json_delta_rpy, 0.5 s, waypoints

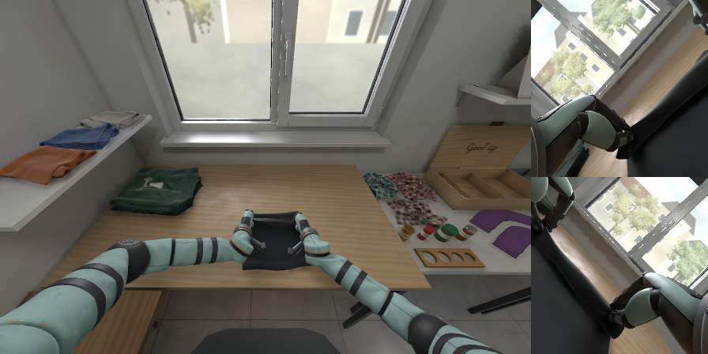R 526 -127 898, 56 8 -83, 82 10 56, 0, tips 9 30 104, 16 40 105, 5 43 107. L 541 63 900, 57 -3 -82, -82 4 -57, 0, tips 16 -29 104, 18 -42 105, 4 -39 104. Base. Head 0 40. Camera 85 0 1532, 75 0 -66, 0 -100 0

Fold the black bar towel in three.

{"right": {"position": {"x": 23.0, "y": -0.5, "z": 6.4}, "rotation": {"roll": -0.5, "pitch": 1.1, "yaw": 0.0}, "thumb": {"thumb_x": 6.2, "thumb_y": 20.3, "thumb_z": -7.7}, "index": {"index_x": 0.1, "index_y": -11.3, "index_z": -5.0}, "middle": {"middle_x": -0.2, "middle_y": -8.2, "middle_z": -4.3}}, "left": {"position": {"x": 16.6, "y": 0.8, "z": 4.0}, "rotation": {"roll": 0.0, "pitch": 1.5, "yaw": 0.1}, "thumb": {"thumb_x": -1.1, "thumb_y": -18.1, "thumb_z": -6.8}, "index": {"index_x": -1.5, "index_y": 13.4, "index_z": -5.9}, "middle": {"middle_x": -0.2, "middle_y": 4.5, "middle_z": -2.7}}}
